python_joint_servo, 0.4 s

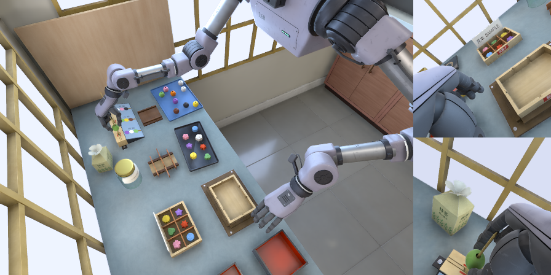R joints 35 -1 60 14 -60 -4, 672 -205 892, -3 22 -97, 100 9 -1, 14, tips 14 25 124, 22 62 126, 5 44 63, -12 43 56, -28 40 51. L joints -47 55 127 8 -40 49, 307 400 907, 0 0 -100, -100 0 0, 96, tips 15 12 123, 26 -105 124, 5 -106 125, -16 -106 122, -40 -102 103. Torso joints 540. Base. Camera 598 536 1654, -26 -53 -81, -88 47 -2
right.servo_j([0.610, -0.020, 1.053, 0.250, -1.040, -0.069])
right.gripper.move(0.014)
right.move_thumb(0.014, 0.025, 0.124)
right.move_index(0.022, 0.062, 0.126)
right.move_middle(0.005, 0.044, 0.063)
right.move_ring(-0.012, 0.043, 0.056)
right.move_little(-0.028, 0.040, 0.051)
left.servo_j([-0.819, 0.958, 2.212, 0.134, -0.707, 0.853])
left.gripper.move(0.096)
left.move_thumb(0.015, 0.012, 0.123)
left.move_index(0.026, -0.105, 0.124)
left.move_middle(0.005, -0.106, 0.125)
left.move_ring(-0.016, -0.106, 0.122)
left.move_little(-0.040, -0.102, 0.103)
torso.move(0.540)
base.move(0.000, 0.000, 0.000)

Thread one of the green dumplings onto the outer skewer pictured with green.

right.servo_j([0.611, -0.020, 1.038, 0.251, -1.024, -0.072])
right.gripper.move(0.000)
right.move_thumb(0.017, 0.036, 0.121)
right.move_index(0.021, 0.051, 0.122)
right.move_middle(0.005, 0.045, 0.063)
right.move_little(-0.027, 0.040, 0.051)
